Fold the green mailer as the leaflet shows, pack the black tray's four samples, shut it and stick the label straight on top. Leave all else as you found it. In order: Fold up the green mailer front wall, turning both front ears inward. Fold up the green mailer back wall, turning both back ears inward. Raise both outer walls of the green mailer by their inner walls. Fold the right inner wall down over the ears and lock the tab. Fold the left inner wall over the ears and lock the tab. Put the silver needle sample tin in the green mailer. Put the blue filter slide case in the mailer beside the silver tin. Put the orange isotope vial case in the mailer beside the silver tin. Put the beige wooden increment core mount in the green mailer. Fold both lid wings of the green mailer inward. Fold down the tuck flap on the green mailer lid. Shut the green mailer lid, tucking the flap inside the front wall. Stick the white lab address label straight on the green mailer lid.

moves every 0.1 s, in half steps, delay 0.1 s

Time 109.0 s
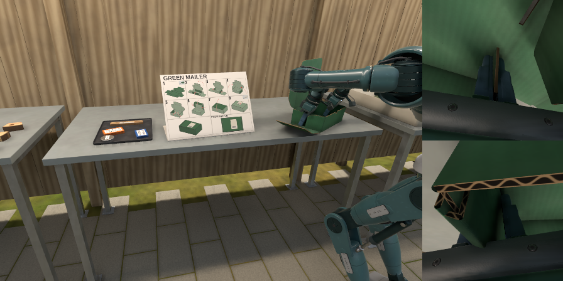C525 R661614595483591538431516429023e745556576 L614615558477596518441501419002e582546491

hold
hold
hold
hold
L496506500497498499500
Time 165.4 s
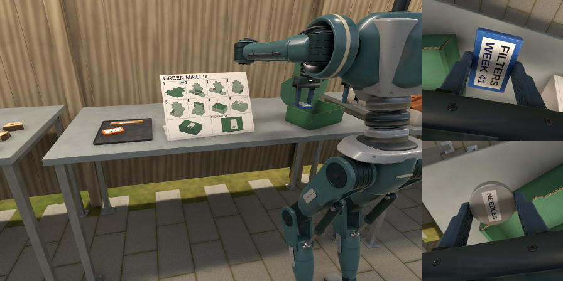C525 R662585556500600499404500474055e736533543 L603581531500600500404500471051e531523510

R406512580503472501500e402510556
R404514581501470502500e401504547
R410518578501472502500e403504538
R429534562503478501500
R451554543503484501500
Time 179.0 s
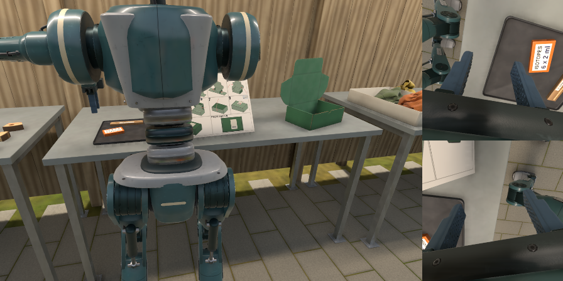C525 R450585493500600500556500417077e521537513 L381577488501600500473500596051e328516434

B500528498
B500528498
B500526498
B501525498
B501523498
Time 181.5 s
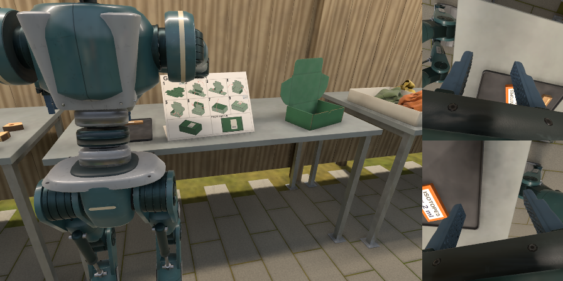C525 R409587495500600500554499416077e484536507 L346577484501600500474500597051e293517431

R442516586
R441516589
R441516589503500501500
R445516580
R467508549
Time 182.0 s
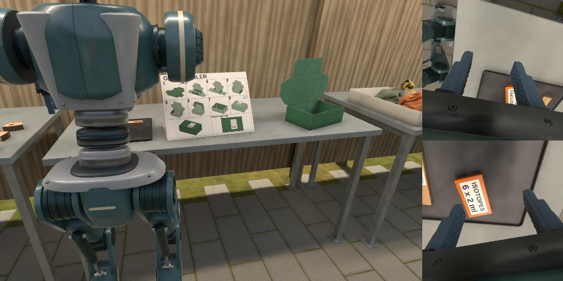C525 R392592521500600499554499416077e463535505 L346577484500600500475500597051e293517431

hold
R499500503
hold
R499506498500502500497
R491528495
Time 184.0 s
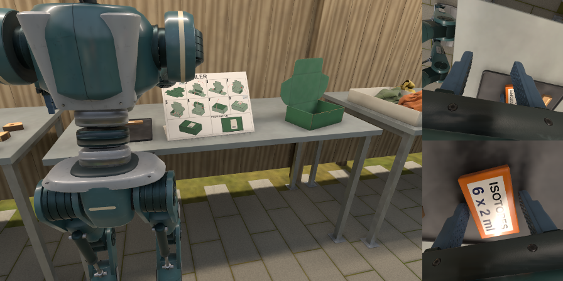C525 R383616522500600500553500415062e453544498 L346577484501600500475500597051e293517431

R500500500500500500495
hold
R500498500500500500495
hold
R500500500500500500495
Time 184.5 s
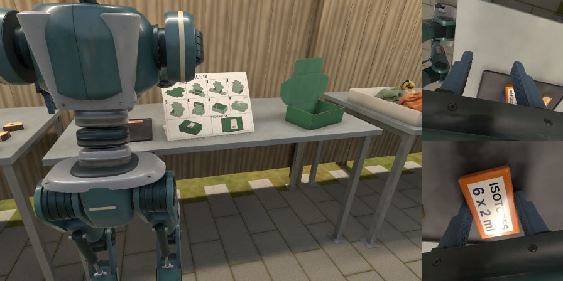C525 R383616522500600500553500415055e453544498 L346577484501600500475500597051e293517431

hold
R500500500500500500495
R500500500500500500504
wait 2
R500462500
R500424500 L503502507
R506410498 L523510542
R516420491498502501500 L544518581
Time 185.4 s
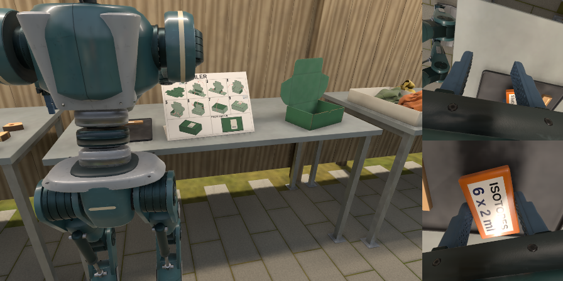C525 R384605522500600501553500415054e456539501 L347578486501600500474500597051e294517436

R544438481498520501500 L555522601
R571450467498540501500e584488527 L557524602
R590460457498550501500 L557522602
R599466453497552499500 L555522602e567512593
R603470451497552499500 L555522601503502501500e572508586
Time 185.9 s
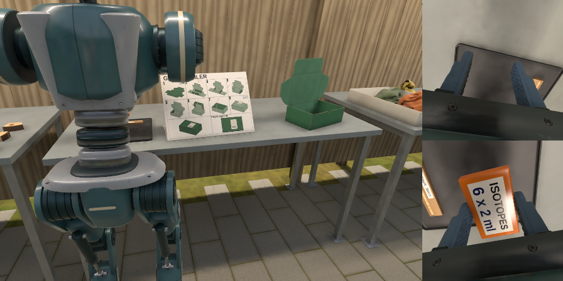C525 R400590514499600501526501403054e479536507 L362584513501600499474501597051e309522464

R605470450497554499500 L555524602
R607470449497554499500 L555522602503500501500
R597472453497548499500 L555522602
R559484470499530498500 L555522602
L550520596
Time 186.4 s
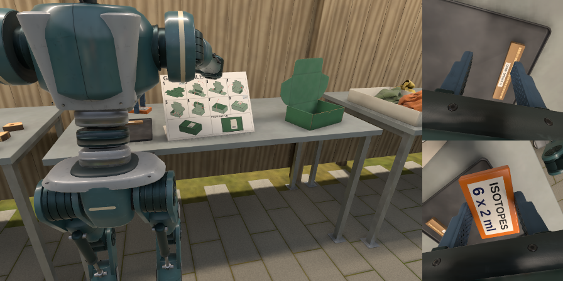C525 R427582502499600501480501402054e503537504 L378590540500600499475501597051e334526484

R501500497 L531514561
hold
L499500503503500501500
hold
hold
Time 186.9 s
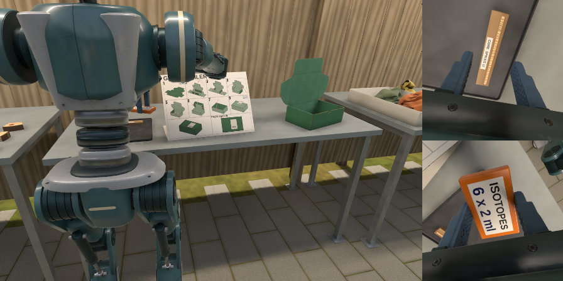C525 R428581501500600500478500402054e503537504 L383592551500600500475500597051e344527488

hold
hold
L498498501
hold
L498500501
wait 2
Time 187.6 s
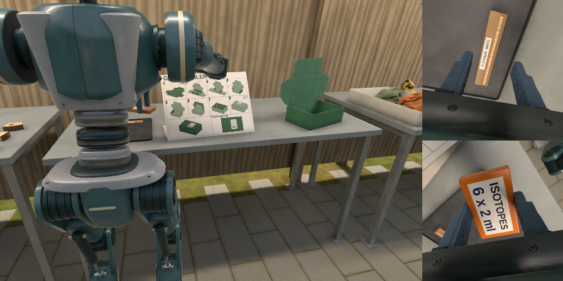C525 R428581501500600500478500402054e503537504 L383592551500600500475500597051e344527488

hold
L512528502500502500497
L524554505
L529564507500502500500e543526508
L526560509
R500500500 L519552505
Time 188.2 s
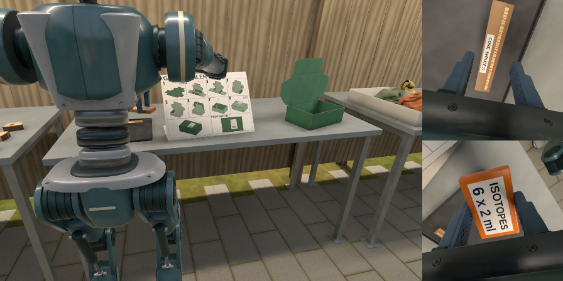C525 R428582501500600500478500402054e503537504 L389605552500600500476500597048e352533489

L512548502
L505540502500502500497
L503534501
L500518500
hold
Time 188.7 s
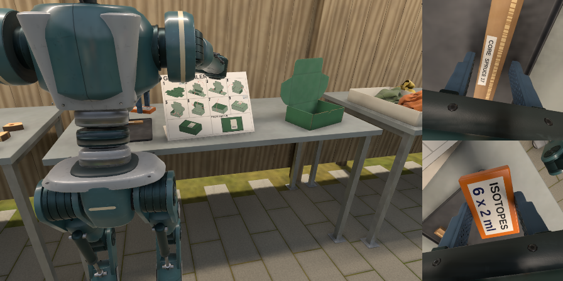C525 R428582501500600500478500402054e503537504 L390615552500600499477501597045e358538488

L498500501
L498500501501500502495
hold
L502500499502500499495
hold
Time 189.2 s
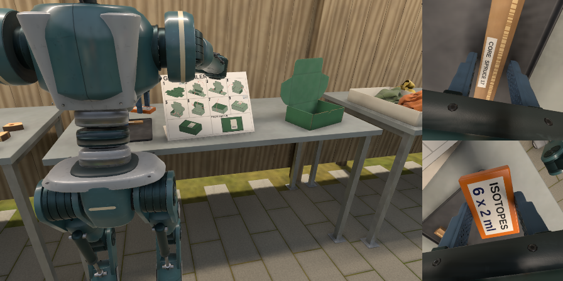C525 R428582501500600500478500402054e503537504 L390615552500600500477500597035e358538488

L500500500500500500495
hold
L500500500500500500495
hold
L500500500500500500495
L500500500500500500504
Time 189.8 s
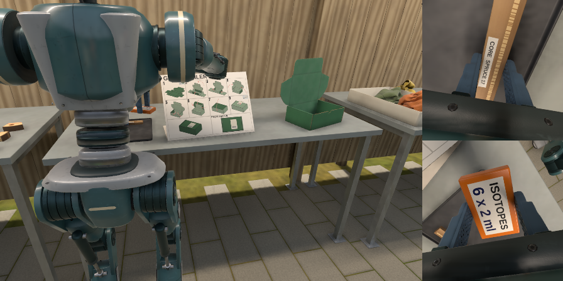C525 R428582501500600500478500402054e503537504 L390615552500600500477500597029e358538488

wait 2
L500478500
L500454500
L500446500
R504500498500504500500 L498448494497498499500
R531500491500518500500 L489456464497492499500e442472492
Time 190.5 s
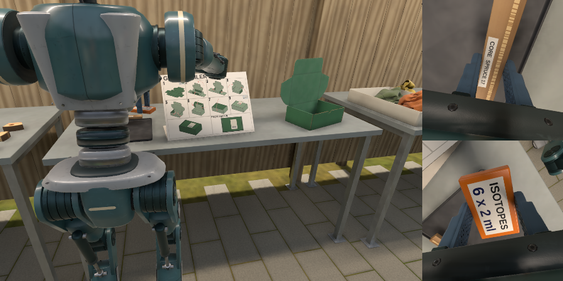C525 R428582501500600500477500403054e503537504 L390605552500600500477500597029e353533489

R558500483500536500500 L479466431500486500500
R574498479498546501500 L474468409500482500500
R582498478498550501500 L471464399498480501500
R574500479499552498500 L469462394497478499500
R556500484499554498500 L467460390497478499500e416480447
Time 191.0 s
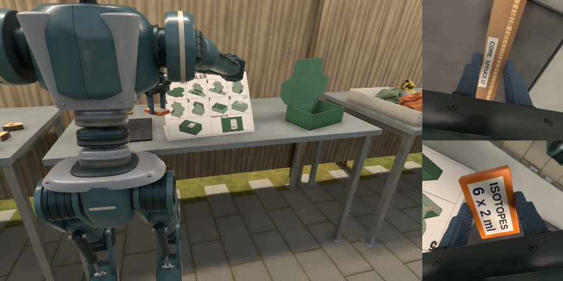C525 R446581496499600500443500418054e519537497 L384595531500600501463499593029e332529482

R535500489499542498500 L466460391497478499500e423478444
R515500495500520500500 L468460392498478501500e431478443
L468462392498478501500e436482438
R498500501500500500500 L468462392497478499500e441482434
L475468417497482499500e458482448
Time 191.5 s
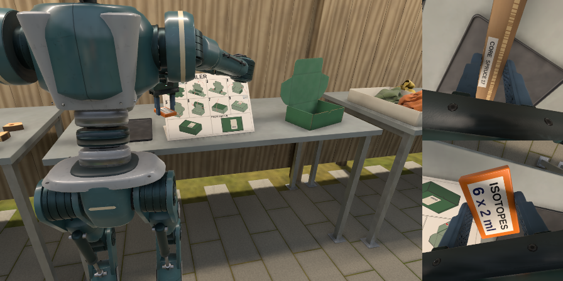C525 R452582494500600500424500434054e527537492 L374583499500600501443500582029e308522462

L490484461e481494476
L498498490e498500496
hold
hold
hold
B500499500
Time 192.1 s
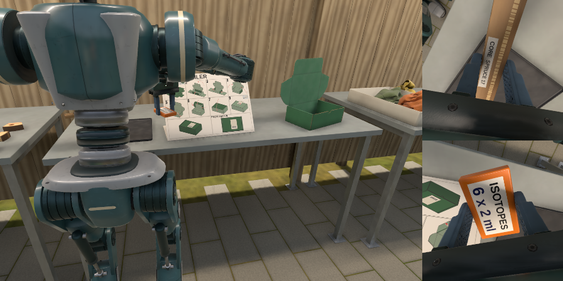C525 R452582494500600500425500434054e527537492 L372582494500600500440500580029e305521459

B500498501
B499496501
B499494501
B499493501
B498492502
